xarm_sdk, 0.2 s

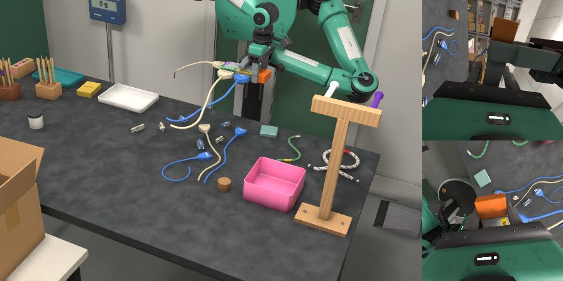R 537 91 232, 1 0 -100, 96 -27 1, 58. L 544 32 234, 98 -21 0, 0 -1 100, 50. Camera 2146 279 1003, -82 -17 -54, -23 97 4
right.set_servo_cartesian([536.8, 90.8, 232.4, 179.6, -0.4, 74.4])
right.set_gripper_position(447)
left.set_servo_cartesian([544.4, 32.3, 233.8, 89.9, -0.6, 77.9])
left.set_gripper_position(384)

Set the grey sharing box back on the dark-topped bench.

right.set_servo_cartesian([561.5, 78.9, 233.5, 179.4, 0.8, 75.9])
right.set_gripper_position(370)
left.set_servo_cartesian([529.3, 34.7, 233.9, 90.0, -0.5, 77.9])
left.set_gripper_position(423)
